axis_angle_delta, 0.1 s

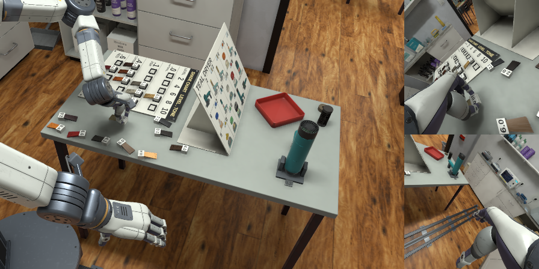R 418 -451 1087, 0 0 -100, 100 0 0, 96, tips 15 -12 123, 21 106 124, 4 106 125, -13 107 122, -28 104 102. L 468 132 866, 0 0 -100, -60 -80 0, 11, tips 15 -28 124, 15 -65 125, 6 -44 66, -10 -40 59, -21 -40 53. Base. Camera 388 -856 1827, 25 64 -72, 96 -27 9

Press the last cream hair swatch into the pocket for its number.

right position: 0.0 0.0 0.0
left position: 4.2 3.3 1.1; rotation: 0.00 0.02 1.00 2.0; gripper: 0.0; thumb: 0.1 -1.2 -0.3; index: 0.2 1.3 -0.4; middle: 0.0 0.0 -0.1; ring: 0.0 -0.1 -0.1; little: 0.0 0.0 -0.1
